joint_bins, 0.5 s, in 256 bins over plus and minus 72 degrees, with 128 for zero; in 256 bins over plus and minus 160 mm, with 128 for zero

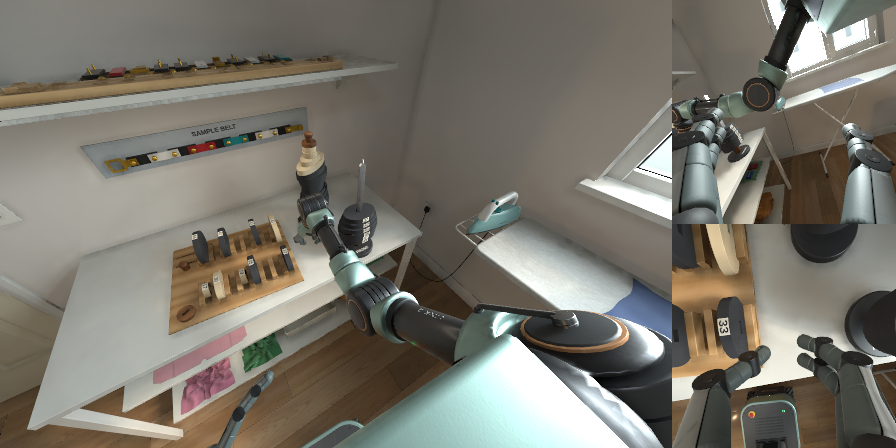R joints 39 -5 64 -6 -84 96, 687 -208 156, 34 -1 -94, -7 -100 -1, 29, tips 0 -23 145, 12 22 147, -12 22 147. L joints -50 6 138 -82 77 154, 195 8 309, 15 -99 5, -90 -16 -40, 126, tips 0 75 145, 12 -74 147, -12 -74 147. Torso joints 797. Base. Head -26 43. Camera 125 -51 783, 66 -31 -69, -44 -90 -1

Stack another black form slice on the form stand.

127 130 129 131 128 127 57 128 128 128 128 128 128 128 128 128 128 119 129 120 135 130 255 128 128 128 128 128 128 128 128 128 128 132 162 134 128 128
